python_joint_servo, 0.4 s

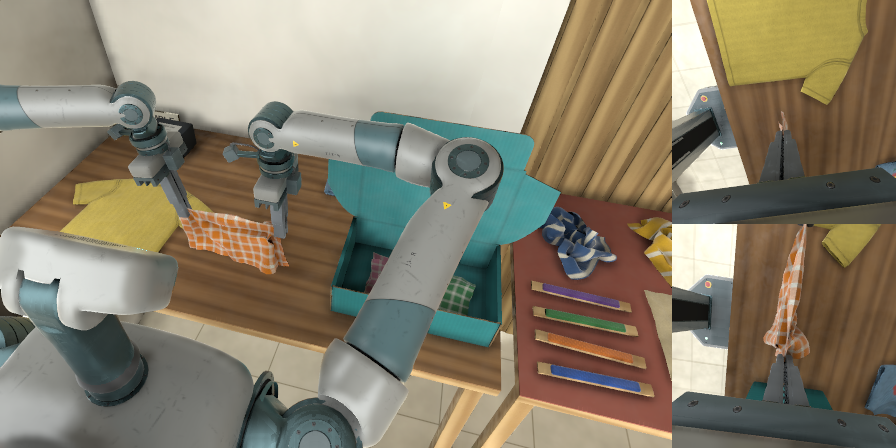R joints 115 22 -96 108 -67 87 -5, 510 -33 146, 0 0 -100, 100 0 0, 3. L joints 123 47 -107 117 117 -78 -24, 510 194 147, 0 -17 -98, 100 0 0, 2. Torso joints 530. Base. Camera -126 -287 840, 70 15 -70, 24 -97 3
right.servo_j([2.001, 0.377, -1.668, 1.886, -1.174, 1.510, -0.090])
right.gripper.move(0.003)
left.servo_j([2.139, 0.823, -1.866, 2.038, 2.036, -1.364, -0.427])
left.gripper.move(0.002)
torso.move(0.530)
base.move(0.000, 0.000, 0.000)

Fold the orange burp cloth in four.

right.servo_j([2.014, 0.422, -1.661, 1.971, -1.165, 1.502, -0.051])
right.gripper.move(0.005)
left.servo_j([2.154, 0.799, -1.857, 2.101, 2.039, -1.348, -0.346])
left.gripper.move(0.000)
